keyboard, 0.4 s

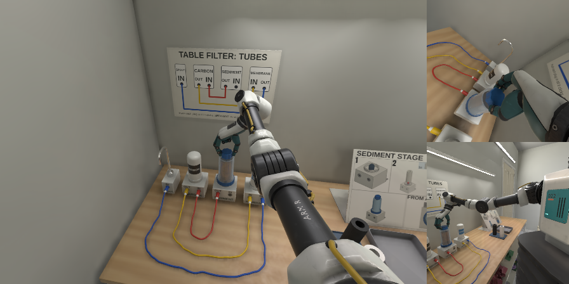R 56 489 663, 0 100 -1, -99 0 12, 37, tips 15 21 124, 24 72 125, 5 72 125, -10 42 56, -22 42 51. Base. Head -36 33. Camera 725, 0 55 83, 100 0 0

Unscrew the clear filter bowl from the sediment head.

> a1 w1 e4 thumb -1 -36 11 index 2 18 4 middle 0 17 5
